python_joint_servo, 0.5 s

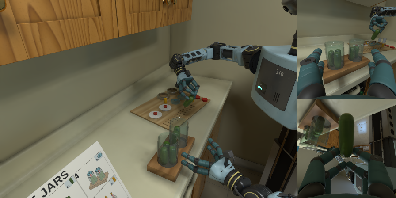R joints 68 78 -73 110 -42 80 -3, 364 -196 207, -29 76 -59, -90 -42 -10, 22, tips 18 -19 131, 19 19 131, -19 6 127, -19 -6 127. L joints -5 73 -39 121 22 27 114, 406 128 137, 53 -85 0, -85 -53 0, 112, tips 19 66 131, 19 -66 131, -19 -66 131, -19 66 131. Torso joints 807. Base. Camera 576 637 622, 1 -89 -46, -100 0 -3
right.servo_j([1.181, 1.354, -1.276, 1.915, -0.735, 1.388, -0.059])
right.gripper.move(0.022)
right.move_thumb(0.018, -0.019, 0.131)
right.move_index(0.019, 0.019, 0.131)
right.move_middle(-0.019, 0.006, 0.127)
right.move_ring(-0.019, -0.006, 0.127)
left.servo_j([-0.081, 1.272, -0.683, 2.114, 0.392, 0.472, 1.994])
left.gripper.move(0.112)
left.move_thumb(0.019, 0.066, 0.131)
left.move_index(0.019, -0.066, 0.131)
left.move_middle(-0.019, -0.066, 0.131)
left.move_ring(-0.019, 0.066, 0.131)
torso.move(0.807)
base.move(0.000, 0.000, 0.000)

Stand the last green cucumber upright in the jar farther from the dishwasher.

right.servo_j([1.103, 1.131, -1.251, 1.775, -0.415, 1.244, -0.027])
right.gripper.move(0.008)
right.move_thumb(0.018, -0.009, 0.127)
right.move_index(0.019, 0.002, 0.125)
right.move_middle(-0.019, 0.003, 0.125)
right.move_ring(-0.019, -0.002, 0.125)
left.servo_j([-0.081, 1.272, -0.684, 2.113, 0.392, 0.473, 1.994])
